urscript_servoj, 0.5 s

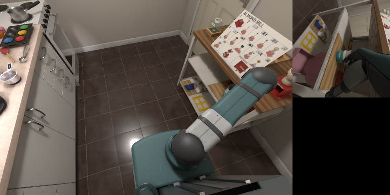R joints 63 67 110 -49 -54, 294 -496 681, -24 -59 -77, 92 -39 0, 63, tips 15 -7 124, 15 100 125, 6 44 74. Torso joints 620. Base. Head -12 58. Camera 7 159 1557, 51 -10 -85, -20 -98 0
servoj([1.0966, 1.1628, 1.9216, -0.8514, -0.9386])
rq_move(86)
set_thumb([0.015, -0.007, 0.124])
set_index([0.015, 0.100, 0.125])
set_middle([0.006, 0.044, 0.074])
set_torso([0.620])
set_base([0.000, 0.000, 0.0000])
set_head([-0.2016, 1.0194])

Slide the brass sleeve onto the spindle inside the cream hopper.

servoj([1.0960, 1.1492, 1.9323, -0.8484, -0.9382])
rq_move(87)
set_thumb([0.016, -0.006, 0.124])
set_torso([0.571])
set_head([-0.1996, 1.0200])
